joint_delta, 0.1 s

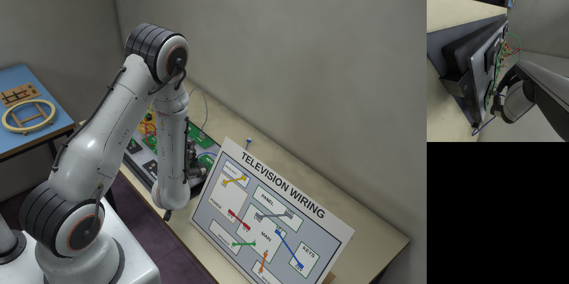R joints -15 48 139 -1 -91 -44, 542 229 59, 88 8 -47, -4 100 9, 2, tips 24 49 154, 26 81 157, 9 64 89, -15 61 79, -32 59 72. Torso joints 585. Base. Camera 9 -507 967, 47 58 -67, 78 -63 0

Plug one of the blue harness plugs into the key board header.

R501505498500498501498t501507497i501492497m500500500r500500500l501500500
